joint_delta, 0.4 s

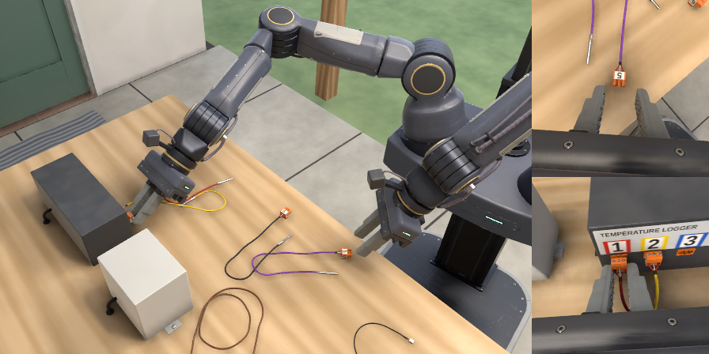R joints 63 65 70 78 68 -32 40, 683 -471 41, 81 -12 -58, -15 -99 -1, 14. L joints -48 44 -19 105 24 16 138, 459 -98 45, 30 -40 -87, -80 -60 0, 32. Torso joints 477. Camera 1014 139 767, -55 -46 -69, -64 77 0

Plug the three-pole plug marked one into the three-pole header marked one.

R478509494464517505475486 L502502501497500502500500
